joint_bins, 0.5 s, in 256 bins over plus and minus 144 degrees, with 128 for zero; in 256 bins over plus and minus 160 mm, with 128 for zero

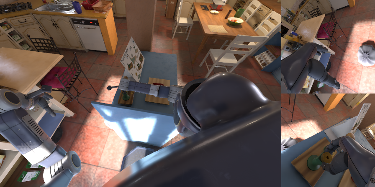R joints 45 45 -88 79 12 -66 68, 564 -216 993, 0 1 -100, 92 -39 0, 29, tips 15 25 124, 24 68 125, 6 69 125, -10 43 56, -22 42 51. L joints 0 37 -1 101 0 -101 1, 545 190 1209, 0 0 -100, -100 0 0, 96, tips 15 12 123, 21 -106 124, 4 -106 125, -13 -107 122, -28 -104 102. Torso joints 813. Base. Head -36 56. Camera 92 -42 1663, 46 -33 -83, -58 -81 0

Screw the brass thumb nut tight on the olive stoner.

103 131 148 107 127 102 166 37 128 127 128 128 129 128 127 128 128 128 128 128 128 128 128 128 128 128 128 128 128 128 255 128 128 128 128 128 128 128 128 128 128 128 128 128 128 128 128 128 128 128 128 128
